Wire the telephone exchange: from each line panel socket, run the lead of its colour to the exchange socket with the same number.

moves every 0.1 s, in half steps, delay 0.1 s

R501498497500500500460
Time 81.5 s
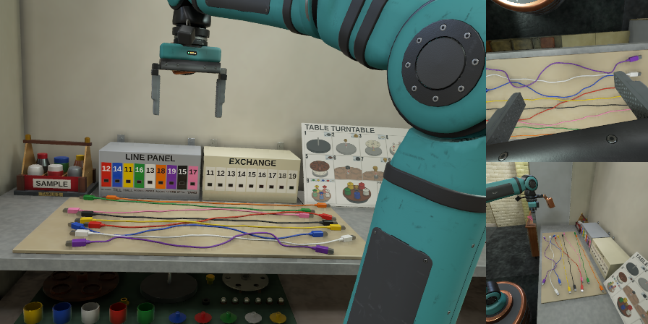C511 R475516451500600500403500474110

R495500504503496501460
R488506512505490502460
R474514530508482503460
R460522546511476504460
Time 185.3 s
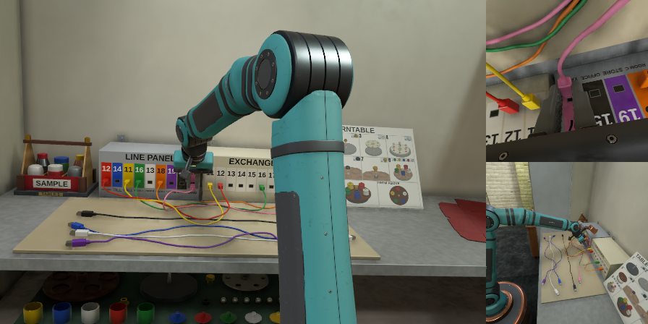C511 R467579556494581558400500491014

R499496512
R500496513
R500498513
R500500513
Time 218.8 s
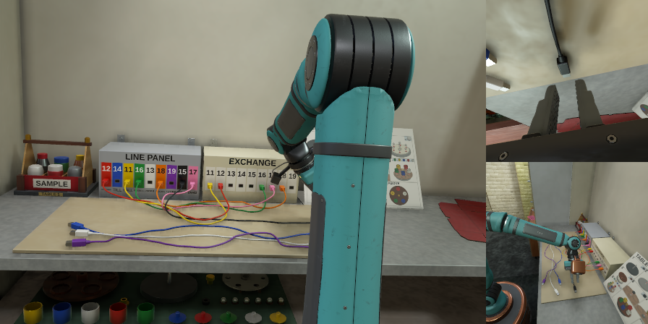C511 R565578518557582506490500599022

R501498497
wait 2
R506512499
R511526499
R512540501500502500500
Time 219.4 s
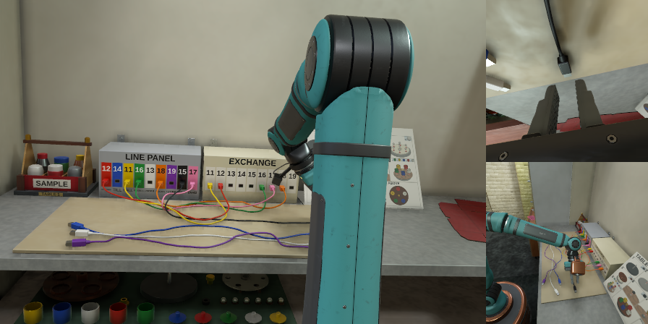C511 R565579518557582505491500600022

R506542499
R504536498
R501528497
R501518497
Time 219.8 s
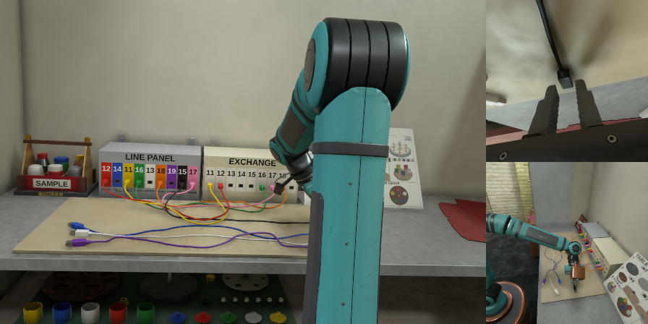C511 R567586519557582505492500600022

hold
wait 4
R499496498
R497496499
hold
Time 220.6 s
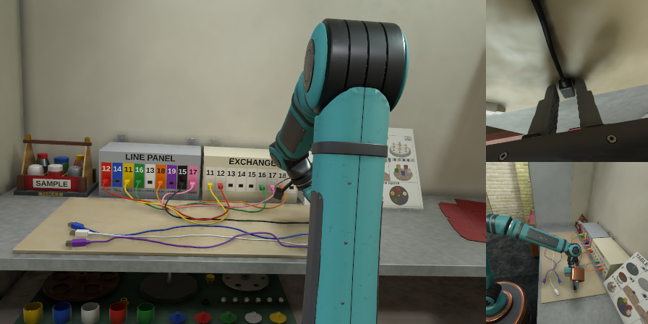C511 R567588519557582505492500600022

hold
hold
R501496497501500502478
hold
hold
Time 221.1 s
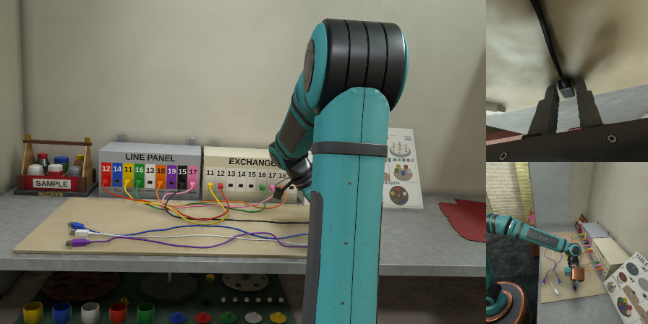C511 R567588519557582505492500600021

R499498498
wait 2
R499496498
R496484500500494500500
R490470503500486500500
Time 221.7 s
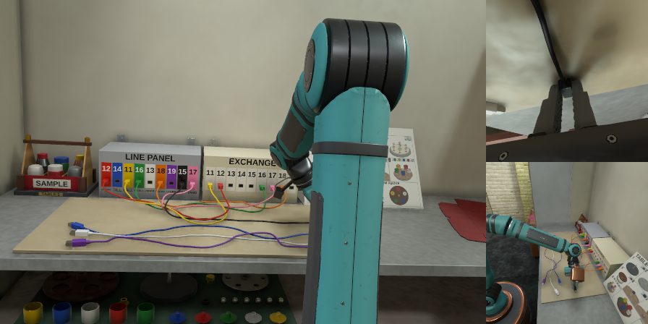C511 R567588519557582505492500600014

R477454511500472500500
R461446521502462499500
R448446530502454499500
R439454534502452499500
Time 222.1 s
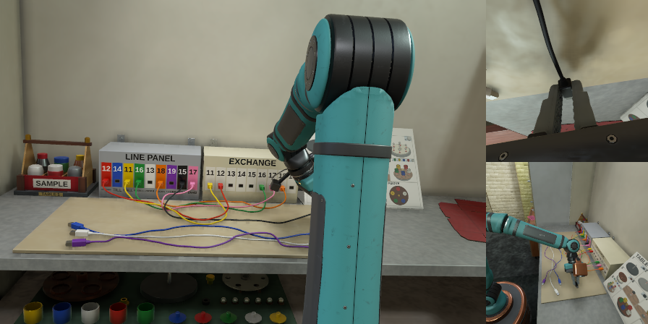C511 R564582521556582512479500598014

R434462538502450499500
R432466539502450499500
R430470543502450499500
R430474543501450502500
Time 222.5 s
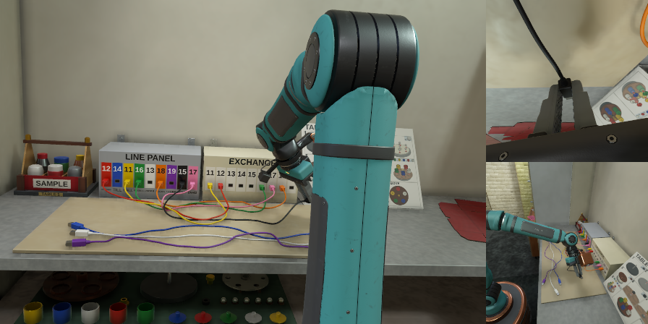C511 R553575527551582528452500588014

R429480545501450502500
R430482545501450502500
R430486545503450501500
R429488545503450501500
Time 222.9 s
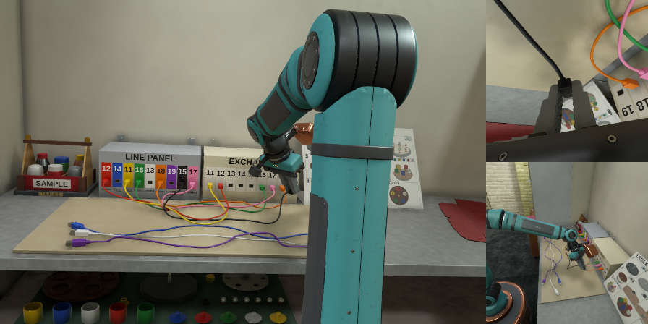C511 R540572536539582542426500567014

R429490547503450501500
R430494549501450502500
R433498550501450502500
R433502550501450502500
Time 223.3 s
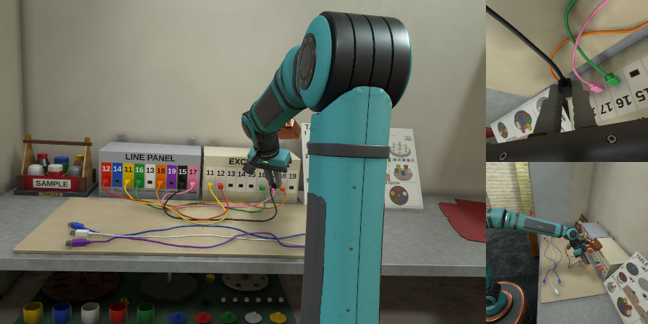C511 R529570543527582551411500546014

R435508554503450501500
R439516554503450501500
R450526553503450501500
R463532547501452502500
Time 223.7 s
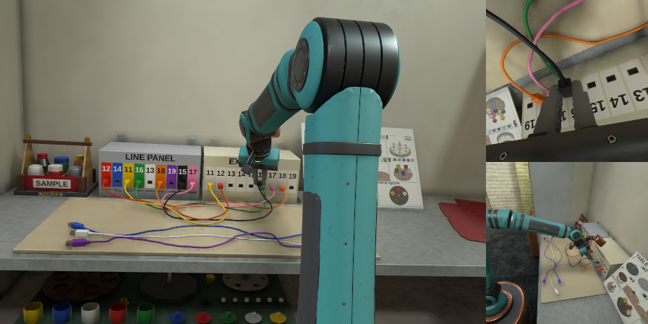C511 R518572553511581557402500518014

R480532536501462502500
R492526524501472502500
R497516512500484500500
R499506503500492500500
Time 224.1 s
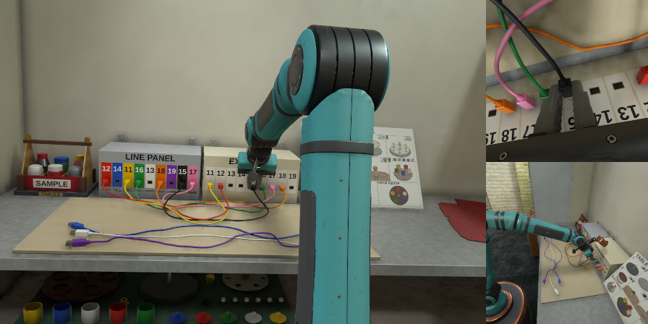C511 R514578560495581558400500493014

hold
hold
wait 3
R498498501
R498498505
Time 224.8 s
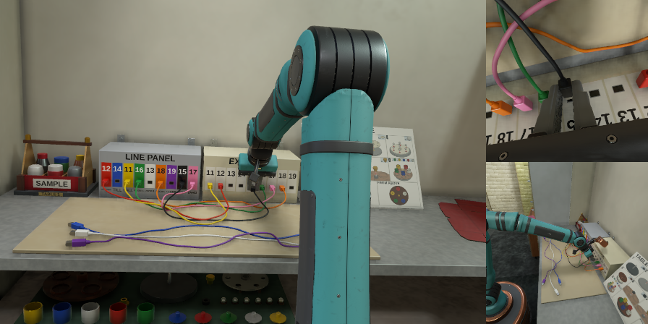C511 R513578561494581558400500491014

R497498508
R498498510
R499498512
R497498512
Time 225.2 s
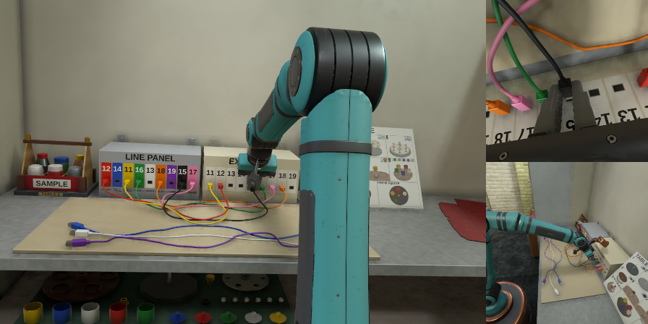C511 R513579562494581558400500491014

R498496514
R497498512
R498498514
R498498514
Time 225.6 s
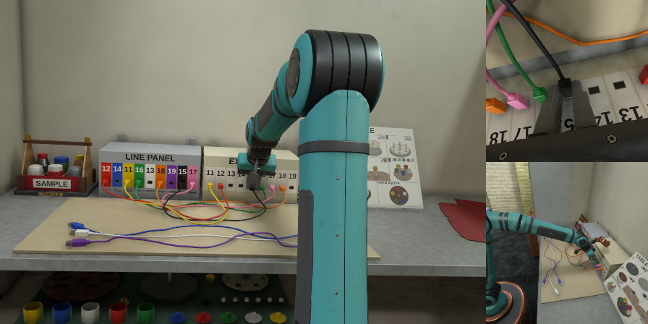C511 R513579564494581558400500491014

R497498517
R498498519
R498498519
hold
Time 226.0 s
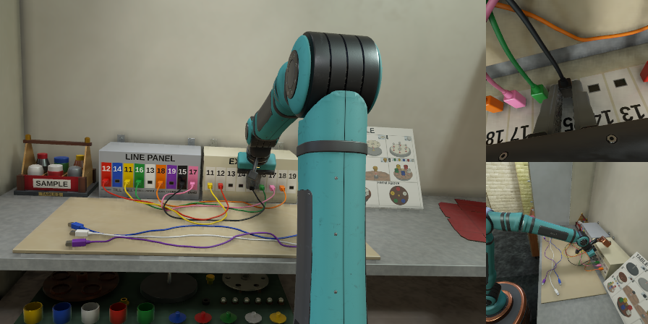C511 R513579565494582557400500491014

hold
R499498512
R500498504
R500498496
hold
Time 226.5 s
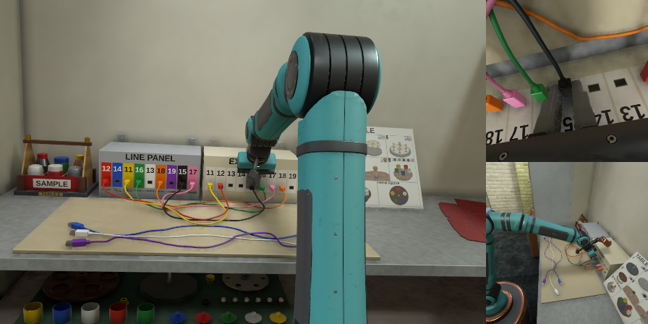C511 R513579566494582557400500490014

R500498496
R500498496500500500500
hold
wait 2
R500498496500500500510
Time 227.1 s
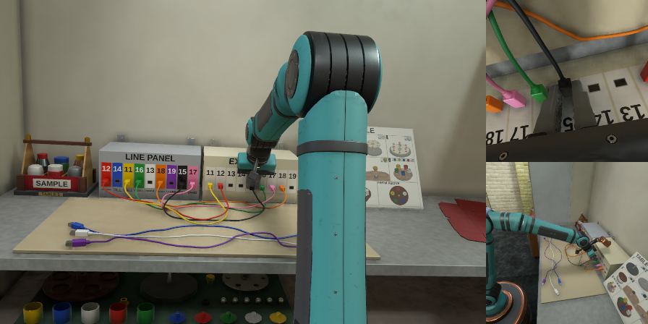C511 R513579566494581558400500490014

R500498496500500500508
hold
hold
R499494494500496500500
R498486487500490500500
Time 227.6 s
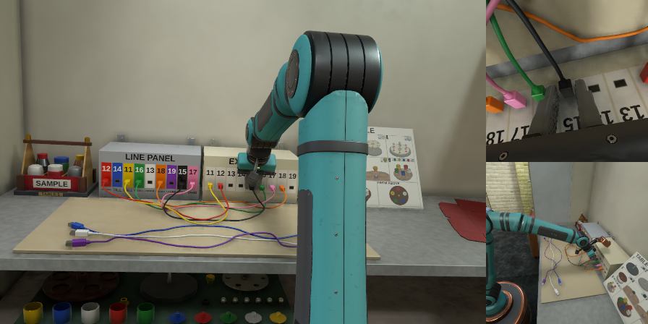C511 R513579565494581558400500490022

R496476473500480500500
R487466455500470500500
R471462436500462500500
R454462418500458500500
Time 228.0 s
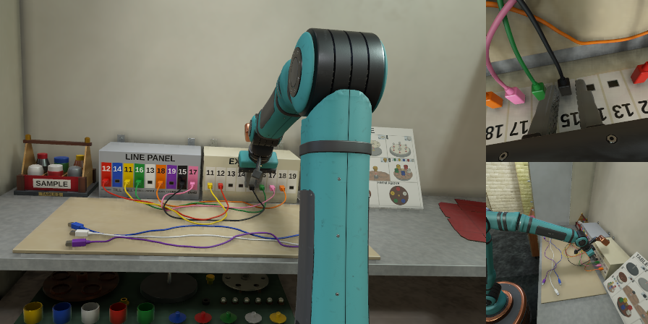C511 R512576562489581557402500481022

R439466405500456500500
R427470400500456500500
R421476396500456500500
R415482397498456501500
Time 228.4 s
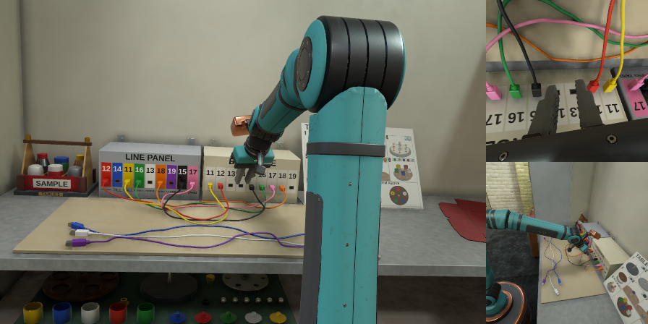C511 R503570547475581553410500457022

R413486398498456501500
R411488398498456501500
R411490398498454501500
R409494399498454501500
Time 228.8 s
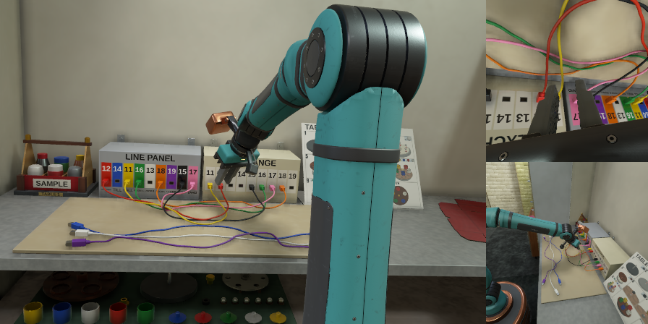C511 R490568533464582546422501438022

R408496400498456501500
R408500400498456501500
R408502400498456501500
R408502400498456501500
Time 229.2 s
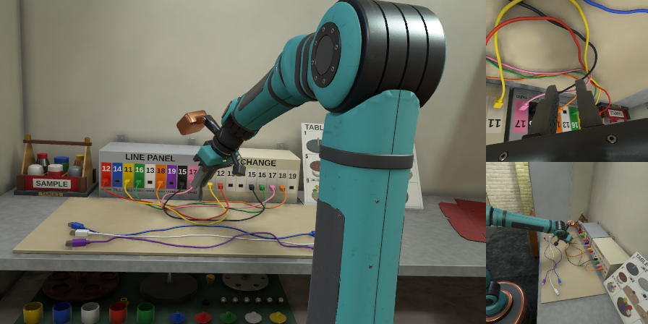C511 R473567514453582533443501418022

R407504403498456501500
R407506403498456501500
R407508403499456503500
R407510403498456501500
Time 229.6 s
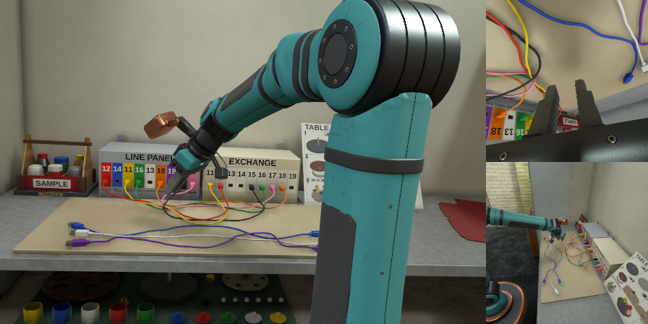C511 R457568498446582520466500406022

R407512403500456500500
R407514403500456500500
R407518403498456501500
R409522404498456501500
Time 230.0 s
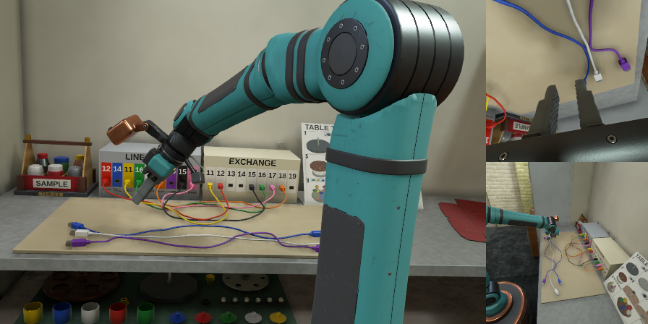C511 R440571482443582506491501400022

R415524410498454501500
R423526419498456501500
R439524434498460501500
R454522451498468501500
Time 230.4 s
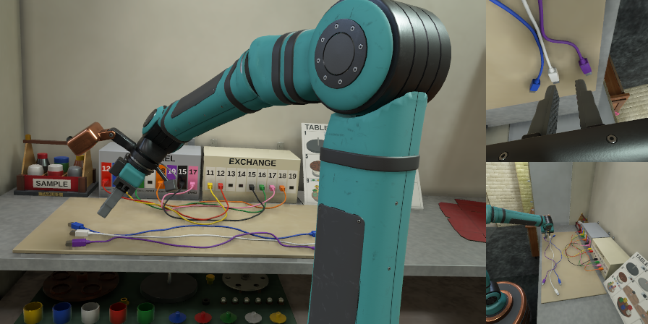C511 R426575467443582491517501401022

R473514466498478501500
R487506482500488500500
hold
R501498497500498500500
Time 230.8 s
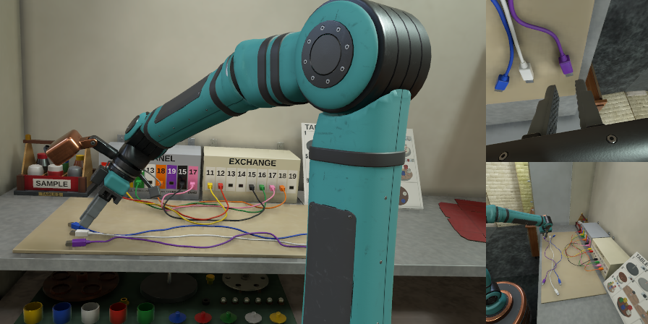C511 R419578461446582482532500405022

hold
hold
hold
hold
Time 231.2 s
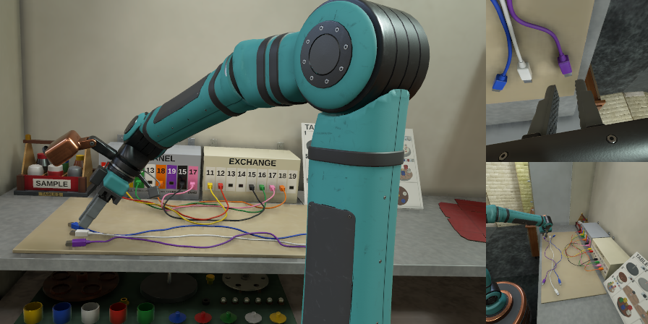C511 R419578460446582481533500406022

hold
R504498498
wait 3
R496510497
R490526494
R490540494
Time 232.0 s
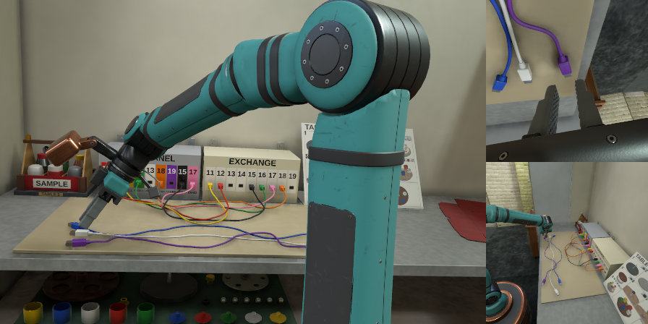C511 R419578460446582481533500405022

R493542495
R498538496
R501530497
R502518499500498500500
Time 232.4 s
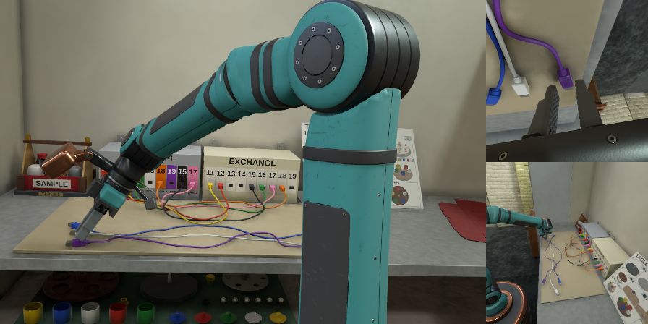C511 R417586459446582481533500406022

hold
hold
hold
hold
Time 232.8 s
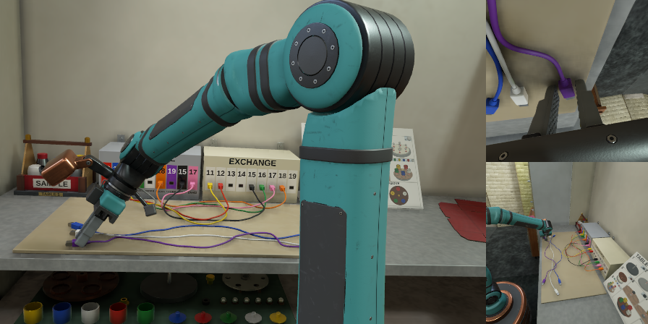C511 R417588460446582481534500406022

R502496499500500500478
hold
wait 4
R503490501500504500500
R504478505500512500500
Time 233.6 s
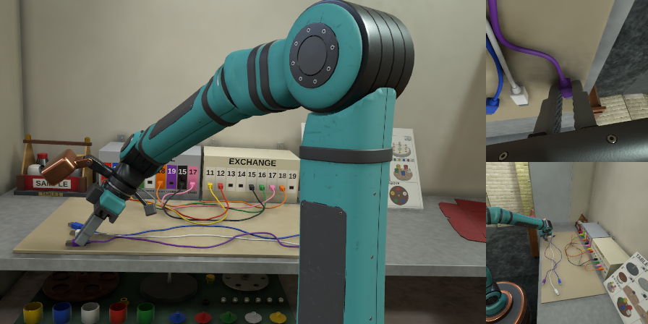C511 R417588460446582481534500406014

R510464520501522502500
R519454540501532502500
R527450560501540502500
R532452576500546500500
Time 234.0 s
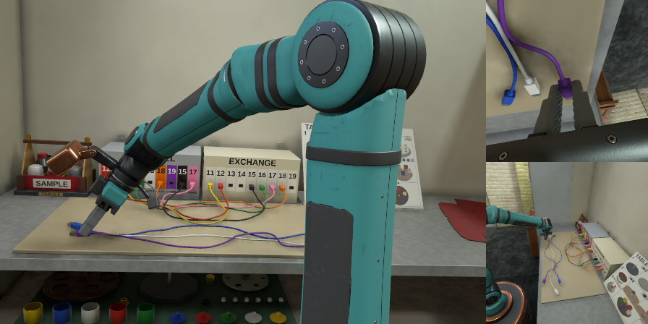C511 R419583464444582488521500402014

R536460585500548500500
R537466591502548499500
R538472593502548499500
R536476594502548499500
